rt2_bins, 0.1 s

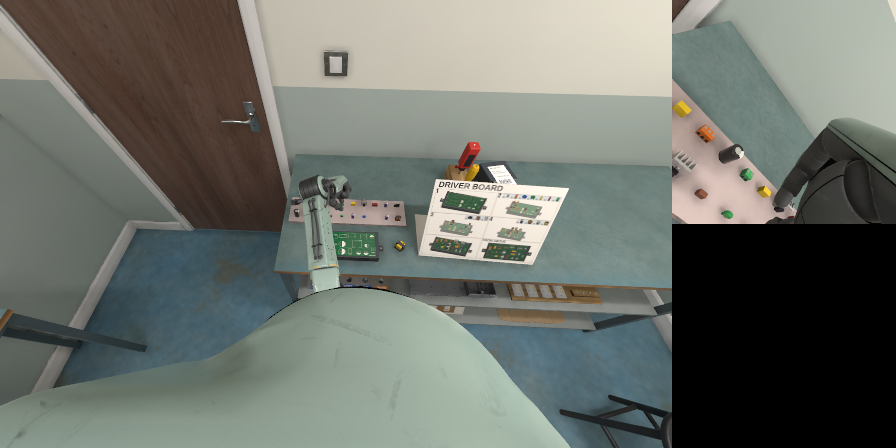R 687 137 118, 5 -36 -93, 100 10 2, 5, tips 20 39 149, 21 73 150, 8 53 89, -13 48 80. Base. Camera 98 17 913, 52 12 -84, 23 -97 0

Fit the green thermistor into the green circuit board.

0 131 128 118 116 126 131 244 128 128 128 128 128 128 128 128 128 128 128 128 128 128 128
